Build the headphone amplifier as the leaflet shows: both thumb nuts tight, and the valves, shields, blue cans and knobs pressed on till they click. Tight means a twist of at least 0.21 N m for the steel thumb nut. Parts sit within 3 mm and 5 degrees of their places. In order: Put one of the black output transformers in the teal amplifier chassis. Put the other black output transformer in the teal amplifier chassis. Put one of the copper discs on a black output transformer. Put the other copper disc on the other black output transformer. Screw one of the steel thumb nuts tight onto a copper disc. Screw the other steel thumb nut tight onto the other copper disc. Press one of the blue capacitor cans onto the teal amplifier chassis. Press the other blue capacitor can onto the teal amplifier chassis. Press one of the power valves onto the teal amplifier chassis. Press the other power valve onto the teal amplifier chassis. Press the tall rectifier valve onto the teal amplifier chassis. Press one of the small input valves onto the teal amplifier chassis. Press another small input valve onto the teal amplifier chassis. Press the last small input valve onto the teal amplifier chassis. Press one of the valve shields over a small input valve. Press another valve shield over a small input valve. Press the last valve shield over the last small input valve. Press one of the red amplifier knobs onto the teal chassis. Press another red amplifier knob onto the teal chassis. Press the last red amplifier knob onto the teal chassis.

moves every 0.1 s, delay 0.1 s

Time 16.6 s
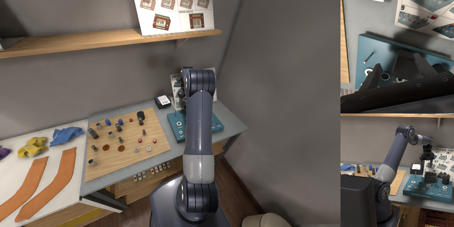C546 R521643415501600500565500576074e521554336

R448507494500504501500
R448507494500504501500
R448508494500504501500
R448508495500504500500
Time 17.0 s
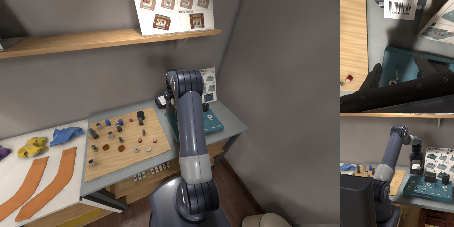C546 R498646412501600500570500572074e511556336

R448508495500504500500
R448507494500504501500
R448507494500504501500
R449507494500504501500
